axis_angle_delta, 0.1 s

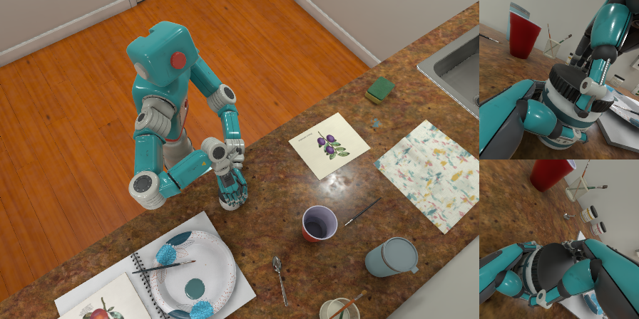R 307 -283 74, 0 0 -100, 62 -79 0, 63, tips 10 -11 79, 14 74 80, 3 72 82, -8 72 79, -19 70 66. L 303 -287 34, -38 -90 -19, -92 39 0, 63, tips 10 8 81, 15 -70 82, 3 -67 84, -7 -68 81, -19 -69 67. Camera 391 -631 1028, -7 43 -90, 99 17 0

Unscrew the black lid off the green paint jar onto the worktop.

right position: 0.0 0.0 0.0; rotation: 0.60 0.77 0.21 0.1; thumb: 0.0 -0.2 -0.1; index: 0.0 -0.2 0.1; middle: 0.0 -0.6 0.0; ring: 0.0 -0.6 0.1; little: 0.0 -0.2 0.2
left position: 0.0 0.0 -0.2; rotation: 0.72 0.69 -0.06 0.3; gripper: 5.1; thumb: -0.2 -4.6 -0.4; index: -0.1 2.4 0.3; middle: -0.1 1.8 -0.1; ring: 0.0 1.2 0.1; little: 0.0 0.0 0.0
